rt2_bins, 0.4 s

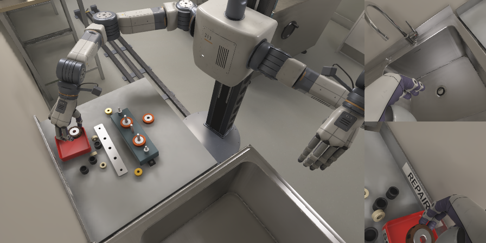R 722 -165 937, 0 0 -100, 94 34 0, 43, tips 14 17 124, 23 75 125, 6 75 125, -10 43 56, -22 42 51. L 323 480 1110, 0 0 -100, -100 0 0, 96, tips 15 12 123, 21 -106 124, 4 -106 125, -13 -107 122, -28 -104 102. Base. Camera 833 411 1673, -46 -36 -81, -67 74 5

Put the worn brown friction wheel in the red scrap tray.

0 137 122 106 128 128 135 181 128 128 128 128 128 128 128 128 128 128 128 128 128 128 128 128 128 128 128 128 128 0 128 128 128 128 128 128 128 128 128 128 128 128 128 128 128 128 128 128
